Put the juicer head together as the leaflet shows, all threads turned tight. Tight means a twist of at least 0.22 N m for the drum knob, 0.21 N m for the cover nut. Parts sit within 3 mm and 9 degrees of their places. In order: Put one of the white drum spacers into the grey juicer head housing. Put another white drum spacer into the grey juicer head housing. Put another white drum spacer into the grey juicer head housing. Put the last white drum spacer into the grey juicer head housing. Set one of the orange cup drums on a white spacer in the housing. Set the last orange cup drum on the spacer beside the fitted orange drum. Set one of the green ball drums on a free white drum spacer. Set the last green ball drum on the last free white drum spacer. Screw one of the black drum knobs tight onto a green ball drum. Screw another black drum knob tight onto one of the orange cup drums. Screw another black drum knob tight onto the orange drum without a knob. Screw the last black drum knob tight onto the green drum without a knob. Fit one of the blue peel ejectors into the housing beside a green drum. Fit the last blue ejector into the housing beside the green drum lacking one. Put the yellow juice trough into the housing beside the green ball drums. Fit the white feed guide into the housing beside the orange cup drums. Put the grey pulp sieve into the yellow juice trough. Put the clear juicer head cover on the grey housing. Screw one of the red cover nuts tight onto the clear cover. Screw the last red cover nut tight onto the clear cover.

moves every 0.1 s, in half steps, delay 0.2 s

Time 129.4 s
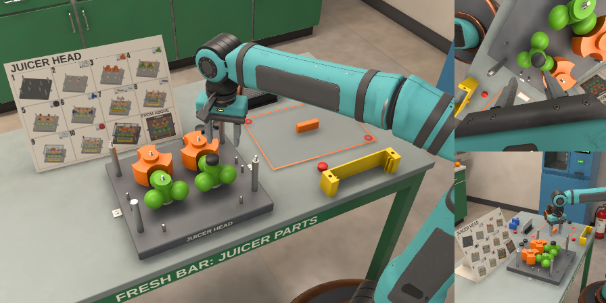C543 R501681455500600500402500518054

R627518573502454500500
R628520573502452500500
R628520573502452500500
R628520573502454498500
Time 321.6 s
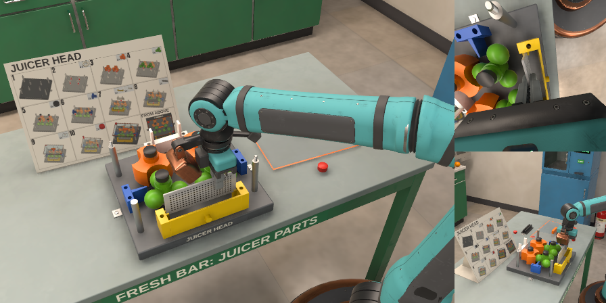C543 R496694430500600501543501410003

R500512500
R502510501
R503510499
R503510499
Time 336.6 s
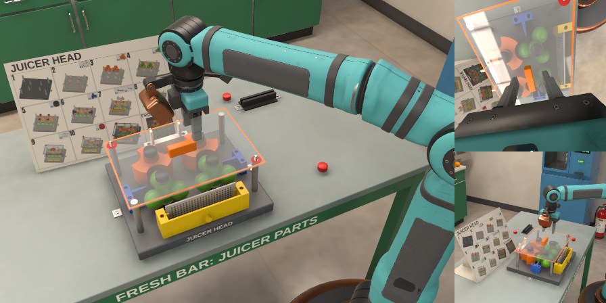C543 R483671453500600500544500410049

R630522526501494498500
R628528526501494498500
R626536524501494498500
R624544524501494498500
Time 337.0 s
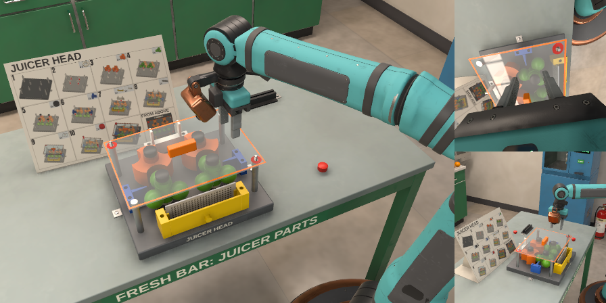C543 R506674457499600500547500412049

R618556522501494498500
R613566523
R610576522501496498500
R608580522501496498500
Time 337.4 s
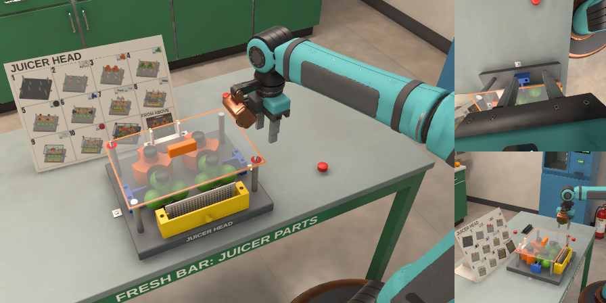C543 R528683462499600500551500414049

R606582521501494498500
R604582521
R601580520501496498500
R594572516501496498500
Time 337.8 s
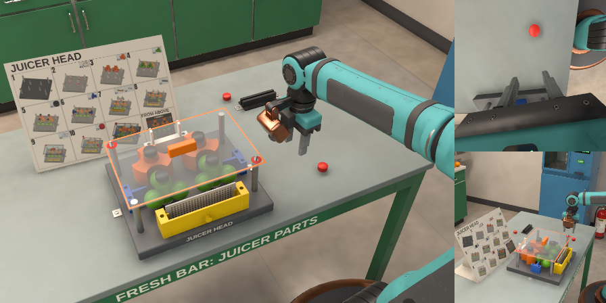C543 R547697466499600500553500415049

R579560514501496498500
R557544511
R536526507501498498500
R518512502
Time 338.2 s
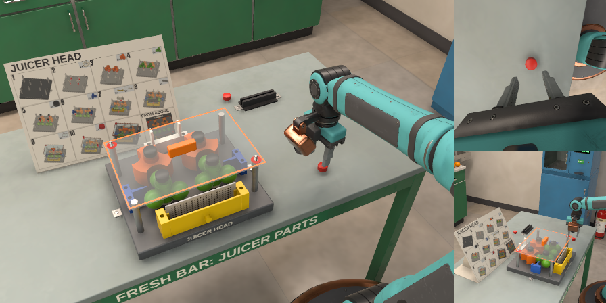C543 R563710469499600500555500417049

hold
R503500499
hold
hold
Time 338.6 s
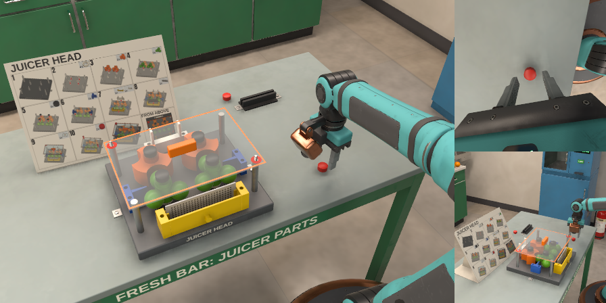C543 R566713470500600500556500417049

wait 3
R498498499
hold
hold
R499498497
hold
hold
R502510497500502500500
R502522497500504500500
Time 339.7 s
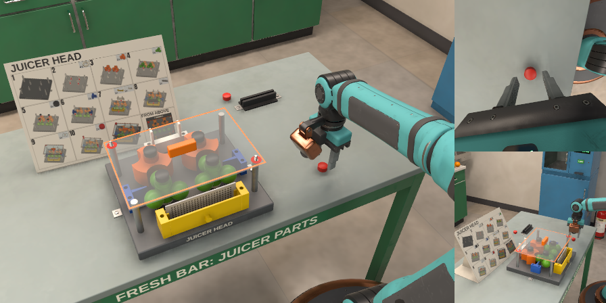C543 R566713470500600500556500417049

R502532497
R501530498
R501522498
R499512497500500500462
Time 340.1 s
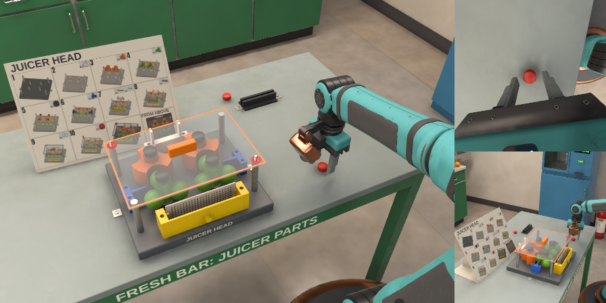C543 R566717469500600500554500416049

R499504497
hold
hold
hold
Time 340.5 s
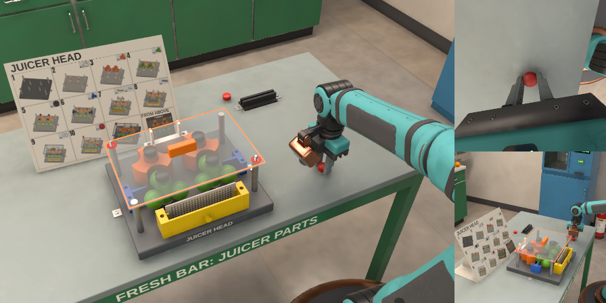C543 R566719469500600500554500416026

R501496498
R498488496500498500500
R488472492502488501500
R476454485502476501500
R459432475500458500500
R442416467500444500500
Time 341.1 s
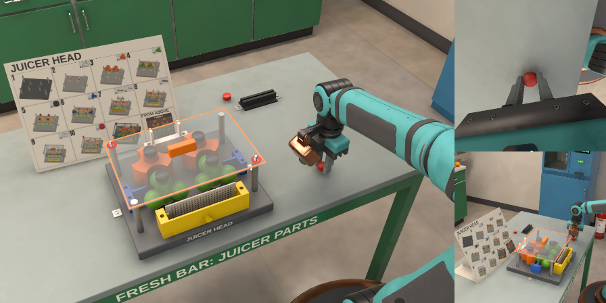C543 R565718469500600500556500417026

R426406460499430502500
R417402455499420501500
R413402453498414501500
R410404453500412500500
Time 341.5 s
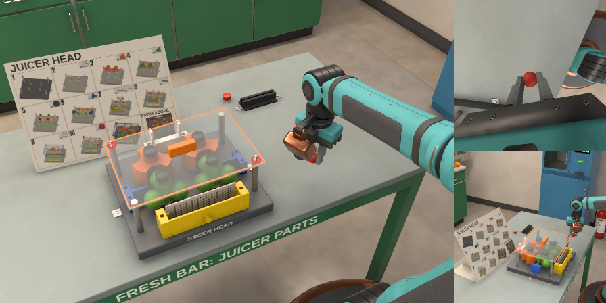C543 R556704464500600501579500439026

R409410453498412501500
R409420451498412500500
R410442452498412500500
R413466454500416500500
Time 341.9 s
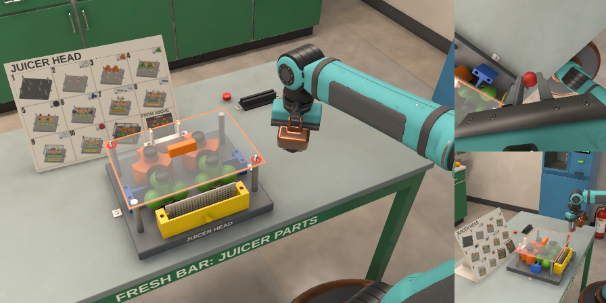C543 R540687456501600501599500489026

R424488459500426502500
R439502467499442502500
R461506479499462502500
R480504487500480500500
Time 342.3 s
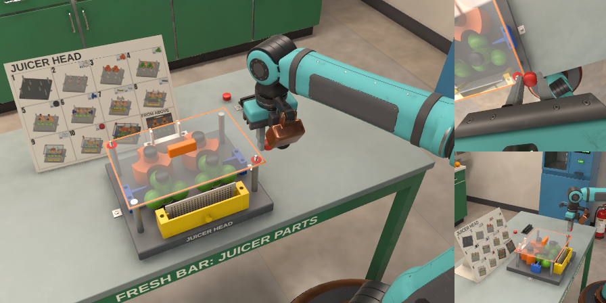C543 R524679447501600501591499540026

R493500493500492500500
hold
hold
hold
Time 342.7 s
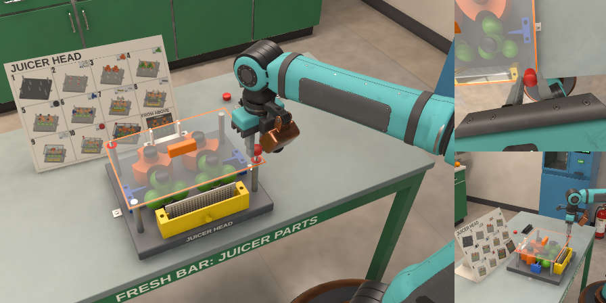C543 R519680445500600501583499556026

hold
R501500498
R501504498497500501500
R501508498
R501510498
R501510498
R501510498
